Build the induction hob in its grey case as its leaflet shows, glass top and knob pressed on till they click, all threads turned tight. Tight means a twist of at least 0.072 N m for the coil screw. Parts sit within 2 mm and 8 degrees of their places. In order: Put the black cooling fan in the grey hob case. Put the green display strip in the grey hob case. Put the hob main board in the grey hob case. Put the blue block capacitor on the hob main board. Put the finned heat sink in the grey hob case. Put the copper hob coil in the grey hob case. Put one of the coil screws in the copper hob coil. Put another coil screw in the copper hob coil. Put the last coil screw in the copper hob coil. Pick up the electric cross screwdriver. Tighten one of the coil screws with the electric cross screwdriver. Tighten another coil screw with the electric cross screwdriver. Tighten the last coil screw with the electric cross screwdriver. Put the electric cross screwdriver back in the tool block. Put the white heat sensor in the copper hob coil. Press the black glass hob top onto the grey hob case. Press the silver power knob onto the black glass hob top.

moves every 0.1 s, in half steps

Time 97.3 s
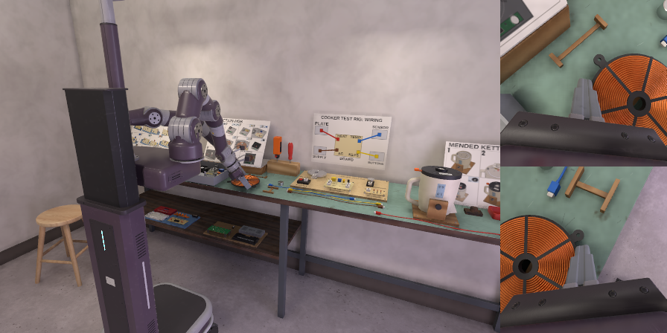C517 R494643608555583507517497402000e451536568 L489641651555583513518503402000e413551610

R500434522 L499448476
R495424525 L493438477
R477430539 L475444491
R456444554 L454460506
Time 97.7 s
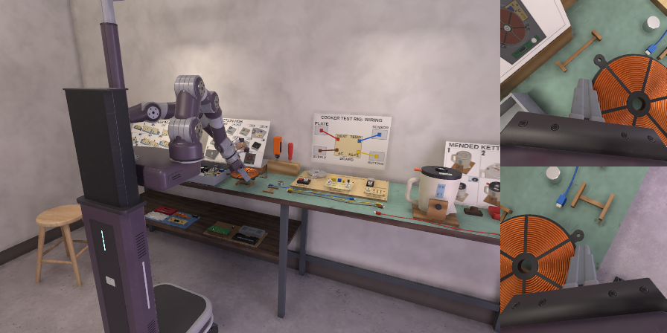C517 R492631609555583507517497402000e449526566 L487629652555582513518503402000e411539610

R440464567 L438482519
R430480574509500500500 L430496525
R426488574 L425504525
R425488573 L427506524
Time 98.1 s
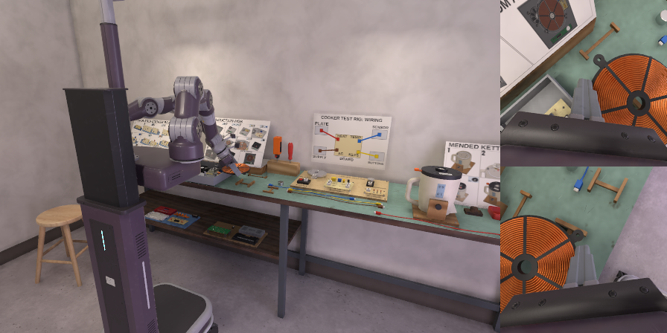C517 R479628619555583506516497401000e442526572 L474626662555582513518503402000e404534616

R425488573 L426504522
R427488572 L426506522
R426488574 L429506523492506502500
R426488574 L429508523
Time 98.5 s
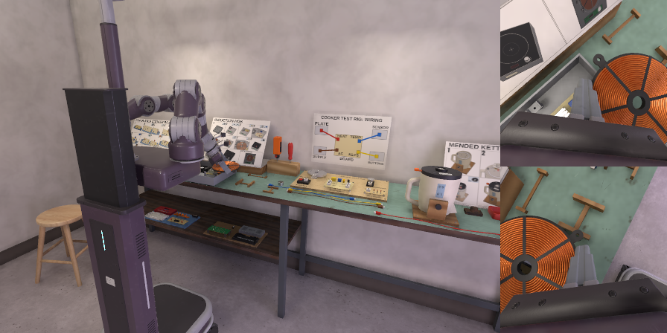C517 R465628629556583506516496401000e433530578 L459626672555582513518503402000e395533622

R426488574 L429506523
R426486574 L428506522
R425486573 L430508521
R427486572 L431510520
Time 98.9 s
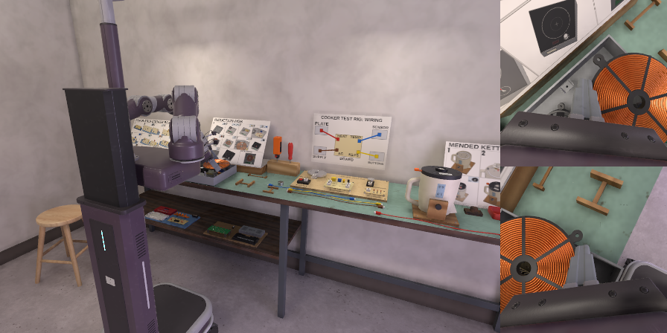C517 R450628640556583505516496401000e425536583 L445625683555582513518503402000e386534628

R434488568 L438510514
R444492561 L448514509
R461502547 L468522494
R480508535 L486528482
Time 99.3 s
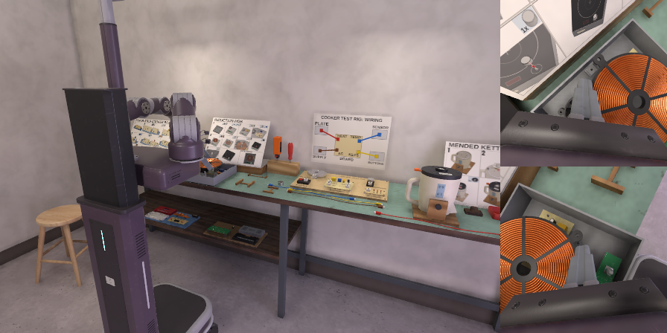C517 R440630647556583505516496401000e419544587 L434627691555582513518504402000e379537632

R491502527 L496524475
R495490525511500503500
hold
R496486522 L504508469491508500500
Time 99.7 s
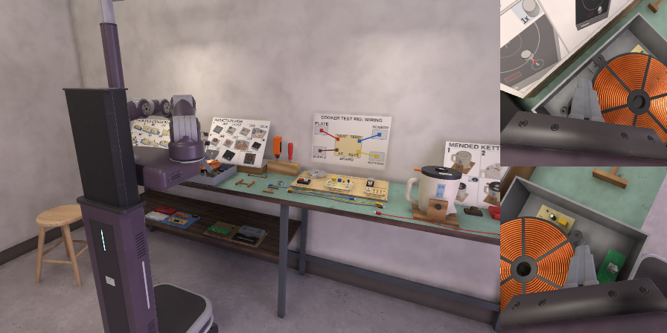C517 R439632648555583505516496401000e419546588 L433629691555583513518504402000e379539632

R496486522
hold
hold
R498486522505498502500 L504516469483506502500
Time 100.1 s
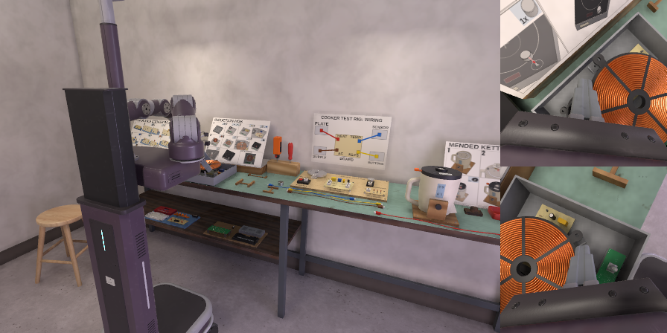C517 R439632648555583505516496401000e419546588 L433629691555583513518503402000e379539632

R495486521499498503500 L501524468479504502500
R496490522499498503500 L499528467480504501500
R496496522 L501526468485506501500
R498494522508498503500 L503520467
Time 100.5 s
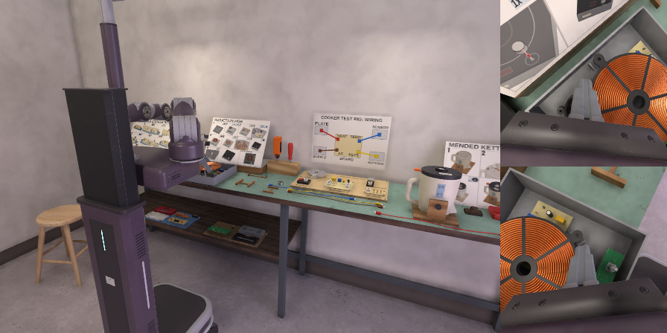C517 R439633648555584500517489402000e419549589 L433633691554584508518497402000e379545633

hold
hold
hold
R497492524 L502510470490506498500
R499498523512498501500 L502514470
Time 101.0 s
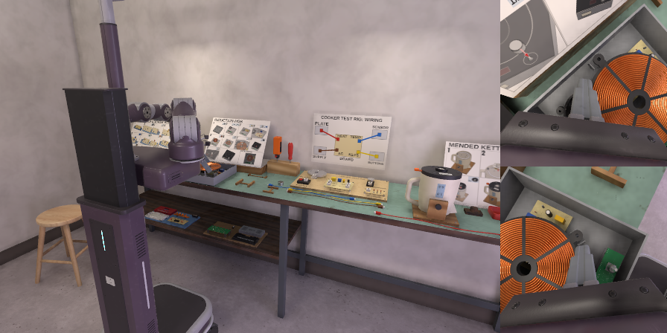C517 R439634648555584500517489402000e419549589 L433633691554584508518497402000e379546633

R498500522 L503518467
R498498522 L503518467490506498500
R496496522 L504518469
R497496524 L502518470
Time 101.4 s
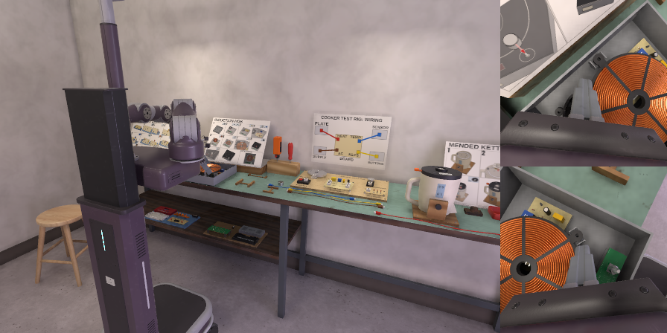C517 R439636647555584501517489402000e419551589 L432636691554584508519497402000e379548634

R496494522
hold
hold
R498490514 L502508478
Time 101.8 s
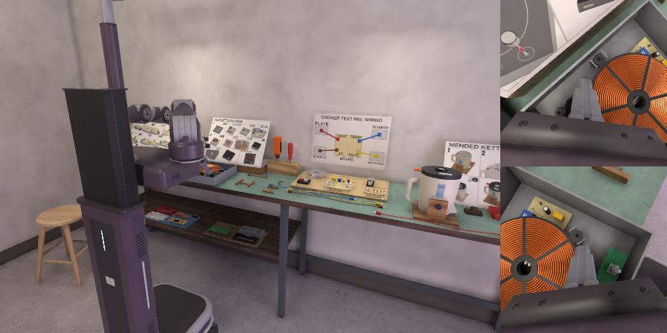C517 R439637648555584501517490402000e419552589 L432637691554584508519497402000e379549634

R500490504 L501508488
R502490495 L499508498
R503490485 L497504506
R504478482 L496486509
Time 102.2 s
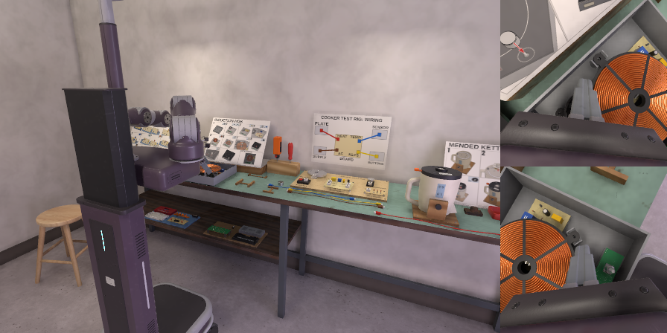C517 R439635646554584504518494402000e419548588 L432637692555584503516493402000e378554634

R503464489 L496468509
R502456495 L499456503
R500460496 L501456497
R500474496 L500472496
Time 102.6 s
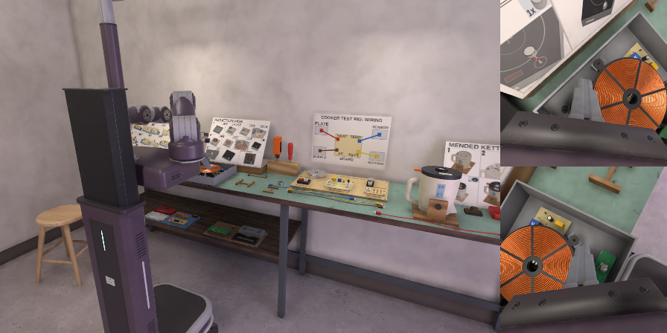C517 R439627645554584505518494402000e419540586 L432629693555584503516493402000e378549635

L500490496
hold
R502498499
hold
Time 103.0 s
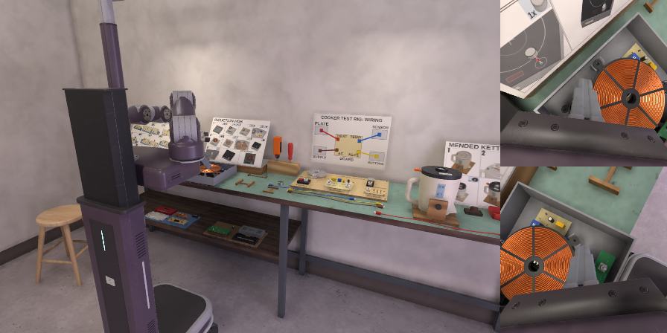C517 R439627645554584504518494402000e419540586 L432629693555584503516493402000e378548635

hold
R502498495 L502496495
L502496495
R503498496 L502496495
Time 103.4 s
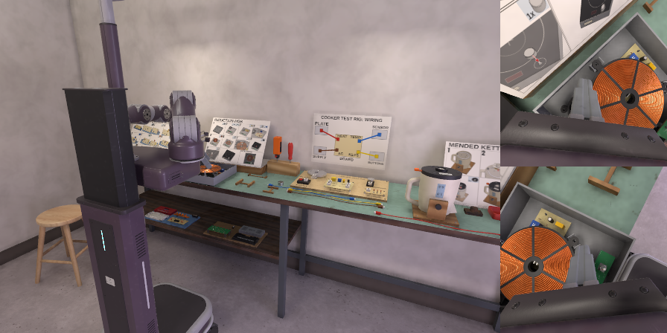C517 R439627645554584505518494402000e420539586 L432629693555584503516493402000e378547634

hold
hold
hold
R516492483 L501488497500500500539
R534484466501502497500 L498480496
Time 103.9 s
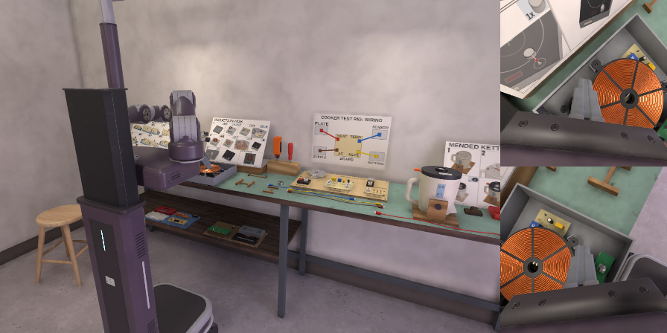C517 R440626644555584504518494402000e420538586 L432628693555584502516493402000e378547634

R555476449 L495470496500498500500
R568472436501504497500e535450464 L490464498500496500500
R578468428500504496500 L478466500502490499500
R581468426502504495500 L462474501502486499500
